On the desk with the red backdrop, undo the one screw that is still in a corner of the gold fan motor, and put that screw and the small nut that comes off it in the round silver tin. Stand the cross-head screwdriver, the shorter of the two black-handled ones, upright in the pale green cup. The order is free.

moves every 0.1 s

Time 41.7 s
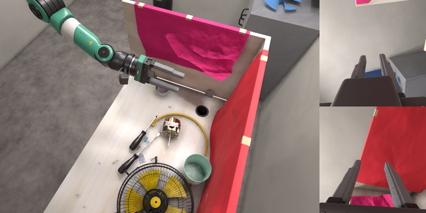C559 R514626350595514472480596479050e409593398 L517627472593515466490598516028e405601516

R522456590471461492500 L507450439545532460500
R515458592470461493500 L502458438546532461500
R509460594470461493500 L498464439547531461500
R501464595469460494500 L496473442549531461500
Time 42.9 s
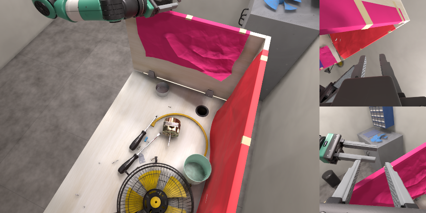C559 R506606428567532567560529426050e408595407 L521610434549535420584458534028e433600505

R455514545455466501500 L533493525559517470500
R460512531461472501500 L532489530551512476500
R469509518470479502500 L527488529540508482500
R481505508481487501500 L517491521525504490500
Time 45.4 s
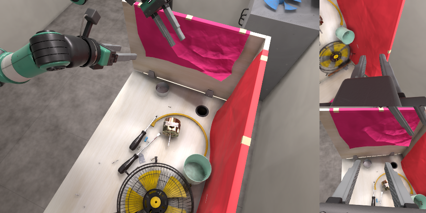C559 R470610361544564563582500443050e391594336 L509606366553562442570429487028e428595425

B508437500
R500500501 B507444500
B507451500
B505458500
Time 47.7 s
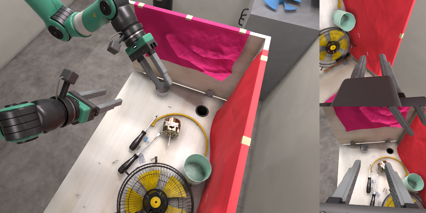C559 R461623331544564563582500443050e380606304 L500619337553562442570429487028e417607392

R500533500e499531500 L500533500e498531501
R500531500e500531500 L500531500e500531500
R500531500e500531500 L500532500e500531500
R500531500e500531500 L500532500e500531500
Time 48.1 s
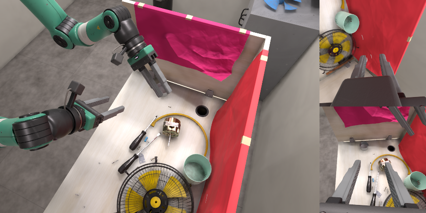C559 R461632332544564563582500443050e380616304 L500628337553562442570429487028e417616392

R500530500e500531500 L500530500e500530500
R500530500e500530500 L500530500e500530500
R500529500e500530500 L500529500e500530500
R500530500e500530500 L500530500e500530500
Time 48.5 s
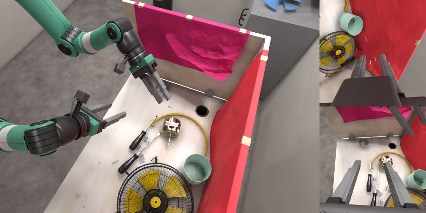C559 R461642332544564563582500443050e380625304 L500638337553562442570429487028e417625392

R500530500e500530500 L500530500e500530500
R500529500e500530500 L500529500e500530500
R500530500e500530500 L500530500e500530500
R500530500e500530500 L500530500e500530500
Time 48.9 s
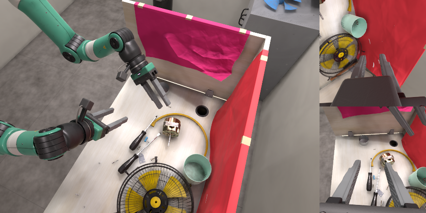C559 R461651332544564563582500443050e380634304 L500647337553562442570429487028e417634392

R500530500e500530500 L500530500e500530500
R500530500e500530500 L500529500e500530500
R500529500e500530500 L500529500e500530500
R500530500e500530500 L500530500e500530500
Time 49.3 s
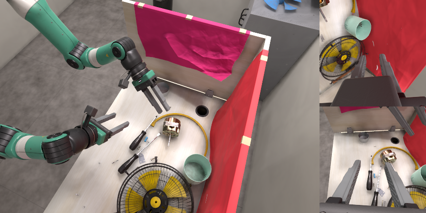C559 R461660332544564563582500443050e380643304 L500656337553562442570429487028e417643392

R500530500e500530500 L500530500e500530500
R500530500e500530500 L500530500e500530500
R500529500e500530500 L500529500e500530500
R500530500e500530500 L500530500e500530500
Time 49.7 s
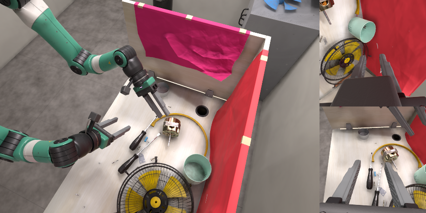C559 R461669332544564563582500443050e380652304 L500665337553562442570429487028e417652392

R500530500e500530500 L500530500e500530500
R500531500e500530500 L500531500e500530500
R500530500e500530500 L500530500e500530500
R500530500e500530500 L500530500e500530500
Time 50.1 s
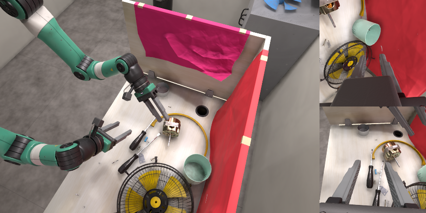C559 R461678332544564563582500443050e380661304 L500674337553562442570429487028e417661392

R500529500e500530500 L500530500e500530500
R500529500e500530500 L500529500e500530500
R500529500e500530500 L500529500e500530500
R500530500e500530500 L500530500e500530500
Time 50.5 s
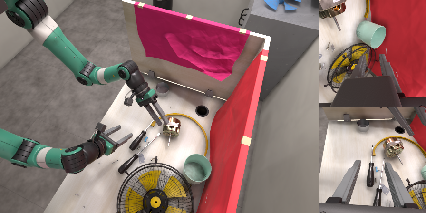C559 R461686332544564563582500443050e380670304 L500682337553562442570429487028e417670392

R500530500e500530500 L500530500e500530500
R500530500e500530500 L500530500e500530500
R500530500e500530500 L500530500e500530500
R500530500e500530500 L500530500e500530500
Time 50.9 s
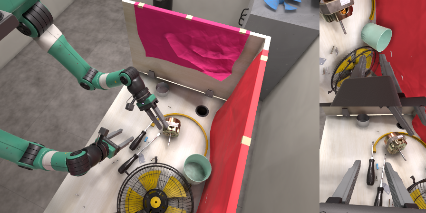C559 R461696332544564563582500443050e380679304 L500692337553562442570429487028e417679392

R500530500e500530500 L500530500e500530500
R500529500e500530500 L500529500e501530500
R500527500e501530500 L500526500e501530499
R500523500e502528499 L500523500e503528499
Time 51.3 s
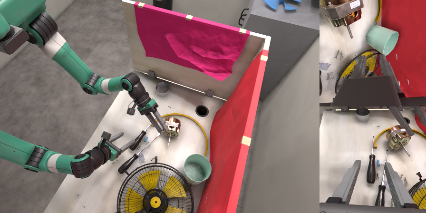C559 R461705332544564563582500443050e380688304 L500701337553562442570429487028e417688392

R500519500e502523499 L500518500e502523499
R500514500e501517500 L500514500e501517499
R500509500e500510500 L500509500e501510500
hold
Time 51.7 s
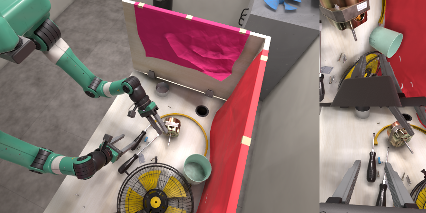C559 R461709332544564563582500443050e381694304 L500705337553562442570429487028e418694392

hold
hold
hold
R500503500 L500503500
R500509500e500508500 L500509500e500508500
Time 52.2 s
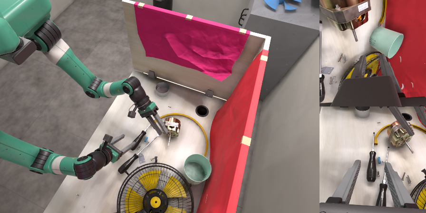C559 R461710332544564563582500443050e381694304 L500706337553562442570429487028e418695392

R500518500e500517500 L500518500e500517500
R500527500e499526500 L500527500e499526500
R500533500e499530500 L500533500e498530501
R500535500e498531500 L500534500e498531501
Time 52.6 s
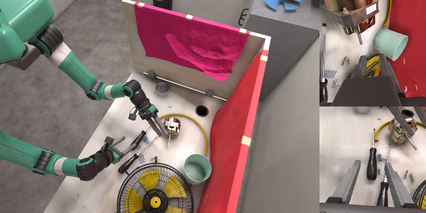C559 R461717332544564563582500443050e380700304 L500713337553562442570429487028e418700392

R500532500e499530500 L500531500e499530500
R500523500e501527500 L500523500e502527499
R500513500
hold
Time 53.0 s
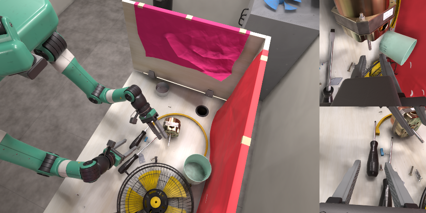C559 R461725332544564563582500443050e380708304 L500721337553562442570429487028e418709392

hold
hold
hold
R501506502499500499500 L502504500
R503513504499500498500 L505507499
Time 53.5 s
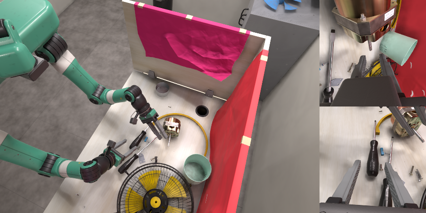C559 R462725332544564563582500443050e381709304 L501721337553562442570429487028e418710392

R507524509498500496500 L510514498
R510533513497500495500 L515519497
R512533515497500495500 L519524497
R512528515 L520525497
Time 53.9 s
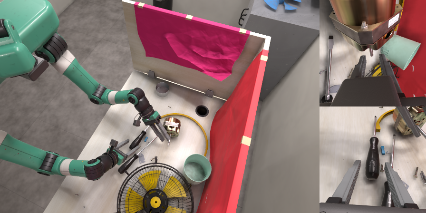C559 R464733335547563562582495443050e378710306 L504726336553563442570430487028e419709392

R510519512 L517522498
R507512509499500499460 L513516498501500500472
R504506506500500500460 L507510499
R502503503500500500460
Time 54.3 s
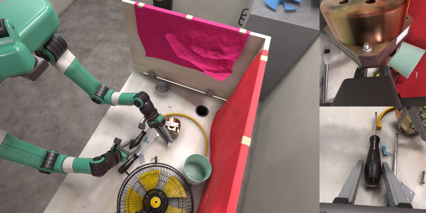C559 R467738338548563561582493443033e379710307 L509732336553563443570430487012e421708391

R501501501500500500468 L501503500500500500500
L500502500
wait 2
L499502500500502500500
L497502500500504500500
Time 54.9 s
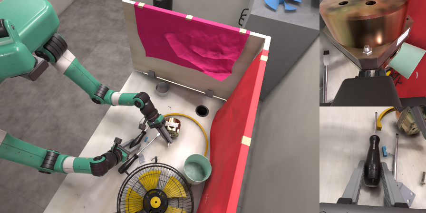C559 R467738338548563561582493443032e379710307 L509732335553563442569429486008e421708391

L494502501500509500500
L491502502500514501500
L487502503500519501500
L485502504500522501500
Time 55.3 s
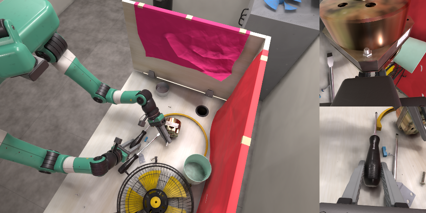C559 R467738338548563561582493443032e379710307 L507732336544563436567429477008e423707392

L483501505500524501500
L483501506500525501500
L484501507500524501500
L486501507500521500500
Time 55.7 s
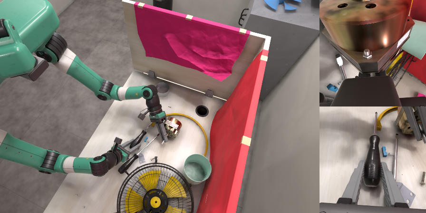C559 R467738338548563561582493443032e379710307 L502732337527563427560430462008e427705395

L489501506500517500500
L491501505500512500500
hold
L497501502500504500512
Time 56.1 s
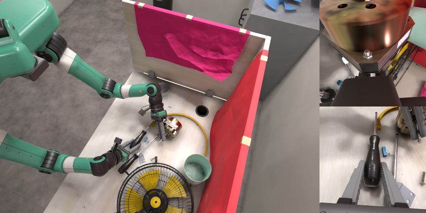C559 R467738338548563561582493443032e379710307 L500732339518562424554429455008e431703396

hold
L499501501
hold
L500499500
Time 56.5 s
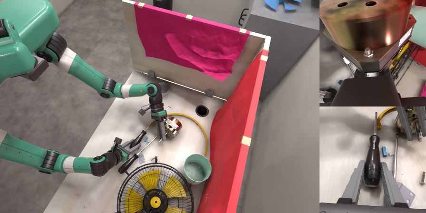C559 R467738338548563561582493443032e379710307 L500732339517562424554429454020e431703396

hold
L499499500
L497495502
R499500500 L493490506
R499495500 L486479512
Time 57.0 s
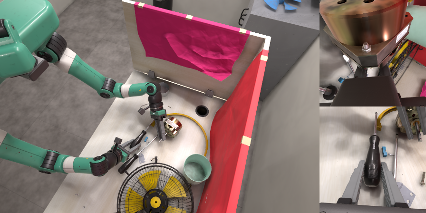C559 R467738338548563561582493443032e379710307 L499730340517562424554429454020e431703397

R499487499 L481469519502499501496
R500472496501500501500 L485462535508494504500
R501459489502500503500 L496461551515488505500
R503453469506500508500 L514471561522482501500
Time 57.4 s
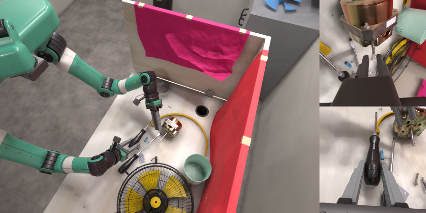C559 R467730337547563562582495443032e381709307 L495720350520569430559435452016e429704399

R504455450509500513500 L528482561526479495500
R506470443511503516500 L532492549525481492500
R508486448510506516500 L527497535520484492500
R508500464507506512500 L518499521
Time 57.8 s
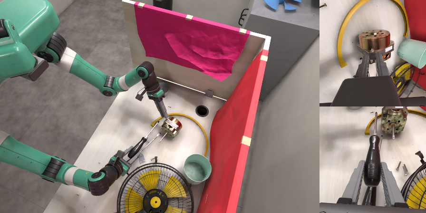C559 R469722321539563567580513441032e390703298 L503717364536581454564442449016e433701399

R508508480
R506508490
L502500502501499499500
hold
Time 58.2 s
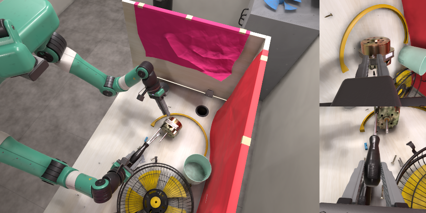C559 R470724318538563567577518439032e393700295 L505717366539582458564443449016e433701398

L500500500
hold
hold
R500500501 L501502499
R501500502501500499500 L502504498
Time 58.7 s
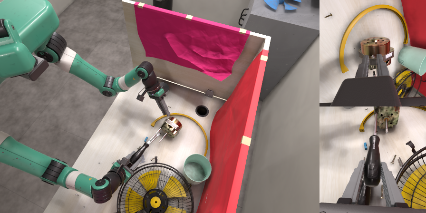C559 R470724318538564567577518439032e393700295 L505717366539582458564443449016e433701398

R502500504 L504508497
R503500505 L505512495
R503500506501500499500 L506514494
R503500506 L506513494
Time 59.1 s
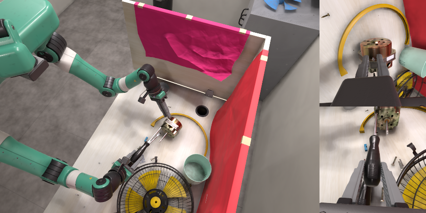C559 R471724319539563568577518439032e393700295 L506720365539582458564443449016e433701398

R503499505501500499500 L504510494
R503500505 L502507495
R504500504 L502505496
R504500504 L501504498
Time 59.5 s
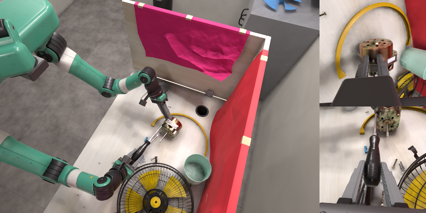C559 R472724321539562568578518439032e393700296 L507723363539582458564443449016e432702397

L501503498
R502499502 L501503498
hold
hold
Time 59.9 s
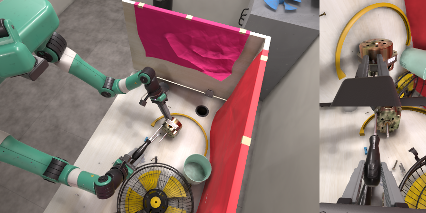C559 R473724322539562568578518439032e394700296 L507723363540582458564443449016e432702397

hold
L501503498
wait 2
R501500499
R502499499
R503499499
hold
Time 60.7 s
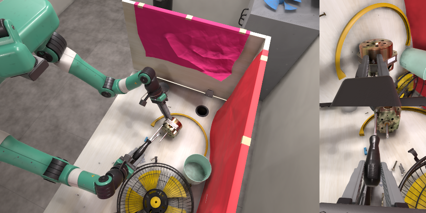C559 R473724322539562568578518439032e394699296 L508723364540582458564443449016e432702397

R503499499
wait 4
R500500500
hold
R500499501
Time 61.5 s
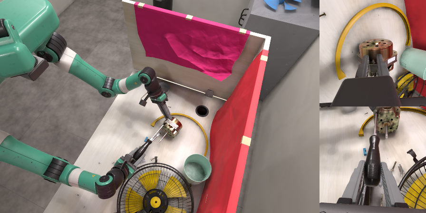C559 R474724322539562568578518439032e394699296 L508723363540582458564443449016e432702397

R500499500
hold
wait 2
R501500500
R502500501 L500503497
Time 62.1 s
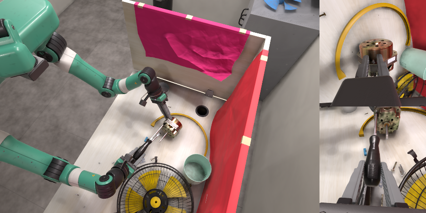C559 R474724322539562568578518439032e394699296 L508723363540582458564443449016e432702397

R503500502
R504499504 L499503496
R505499505
R505499506 L498503495
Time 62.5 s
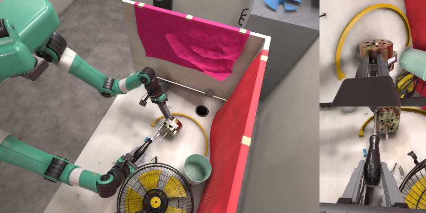C559 R474724323539562568578518440032e395699296 L508723364540582459564443449016e432702397

R505500506499501499500 L497503494
R505499505496501494500
R505499504492500488500 L496503493499502501500
R505499504488500483500
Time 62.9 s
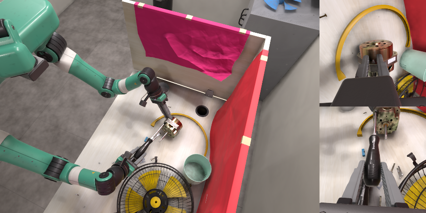C559 R475724323542563565578511438032e394700297 L508723364541582459564442450016e432702397

R505499504486499480500
R505499504485499479500
R505499504485499478500
R505499504484499478500
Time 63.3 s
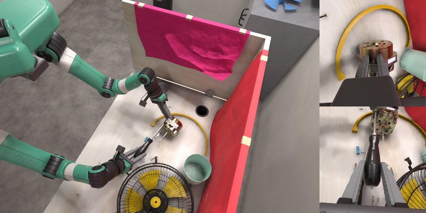C559 R475724322555563555578486439032e388705301 L508723364541581459564442450016e432702397

R505498504484499478500
R505497504484499478500
R505497504484499478500
R505497503484499477500
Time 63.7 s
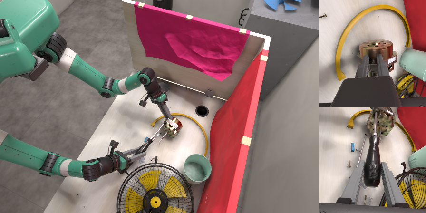C559 R476723322567559545573461443033e381709304 L508723364541581459564442450016e432702397

R505497503484499477500
R504497502484499477500
R504497502484499478500
R504497502484499479500
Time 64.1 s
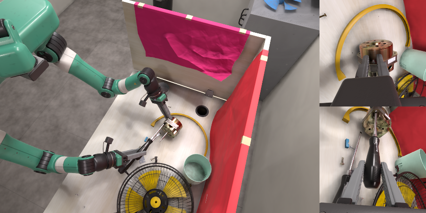C559 R476723322579550536561437452032e373713307 L508723364541581459564442449016e432702397

R504497502484499479500
R503497503484499479500
R502497502484499480500
R499497498488499484500 L498502495
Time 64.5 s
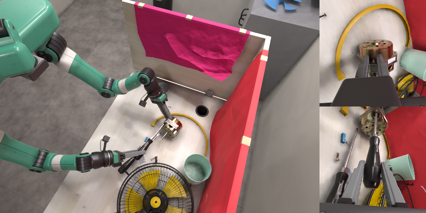C559 R477723322587539529548420463032e365715309 L508723364541581459564442449016e432702397

R496497494 L499502497
R494498491
R495498491 L501503498
R496499493
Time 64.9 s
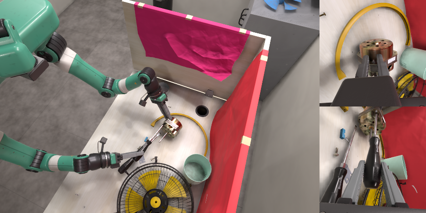C559 R475722320590534528543416468032e362716310 L508723363540581458564442449016e432702397

hold
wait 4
R500500499
R500500498
hold
